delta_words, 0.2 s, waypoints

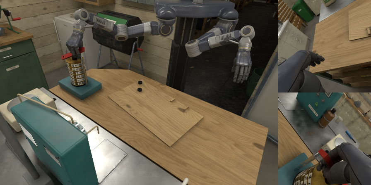R -345 478 962, -1 100 0, -29 0 -96, 0, tips 16 56 118, 26 47 124, 5 40 119, -10 44 55, -22 42 50. L 560 524 869, 0 100 0, 27 0 96, 96, tips 15 12 123, 21 -106 124, 4 -106 125, -13 -107 122, -28 -104 102. Base. Camera 1593, 1 61 79, 100 -2 0

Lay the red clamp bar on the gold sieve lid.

R right 0 tipaway 0 open 12t499468505i502521501m499524505r500499504l500499504 L right 0 ccw 1 B500500501
